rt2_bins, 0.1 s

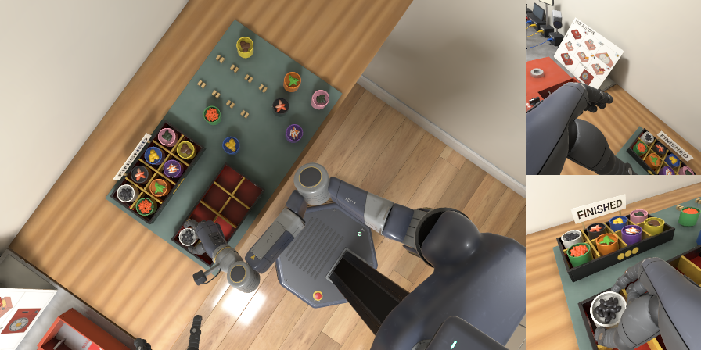R 543 156 61, 46 48 -75, 72 -70 0, 35, tips 14 12 125, 15 79 126, 7 45 62, -10 43 56, -22 41 51. L 436 247 411, 66 -45 -60, -53 -84 4, 96, tips 15 12 123, 21 -106 124, 4 -106 125, -13 -107 122, -28 -104 102. Camera 450 -70 1060, 2 -5 -100, -82 -57 1

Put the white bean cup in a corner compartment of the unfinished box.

0 132 120 135 128 128 130 142 128 128 128 128 130 128 128 128 131 128 127 129 128 126 130 128 128 128 128 128 128 0 128 128 128 128 128 128 128 128 128 128 128 128 128 128 128
